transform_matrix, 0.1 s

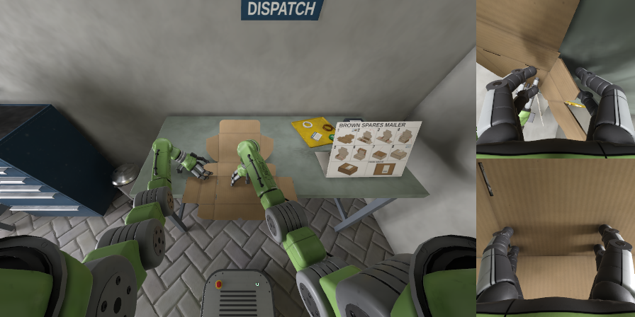R 559 -43 14, 1 0 -100, -1 100 0, 126, tips 18 -75 146, 18 75 146, -18 75 146, -18 -75 146. L 613 166 37, 0 -71 -71, 94 24 -24, 59, tips 18 38 147, 18 -38 147, -18 -38 147, -18 38 147. Base. Head 0 50. Camera 106 1 743, 64 0 -77, 0 -100 0
right matrix: -1.000 -0.009 0.009 0.559 -0.009 1.000 -0.003 -0.043 -0.009 -0.003 -1.000 0.014; gripper: 0.126; thumb: 0.018 -0.075 0.146; index: 0.018 0.075 0.146; middle: -0.018 0.075 0.146; ring: -0.018 -0.075 0.146
left matrix: -0.341 0.940 -0.004 0.613 0.667 0.239 -0.706 0.166 -0.663 -0.243 -0.708 0.037; gripper: 0.059; thumb: 0.018 0.038 0.147; index: 0.018 -0.038 0.147; middle: -0.018 -0.038 0.147; ring: -0.018 0.038 0.147
base: 0.000 0.000 0.000
head: 0.000 0.872

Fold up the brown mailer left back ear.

right matrix: -1.000 -0.019 -0.002 0.556 -0.019 1.000 -0.001 -0.045 0.002 -0.001 -1.000 -0.002; gripper: 0.119; thumb: 0.017 -0.060 0.151; index: 0.018 0.057 0.152; middle: -0.018 0.066 0.150; ring: -0.018 -0.071 0.148
left matrix: -0.342 0.940 -0.005 0.594 0.665 0.239 -0.708 0.166 -0.664 -0.246 -0.706 0.048; thumb: 0.018 0.037 0.147
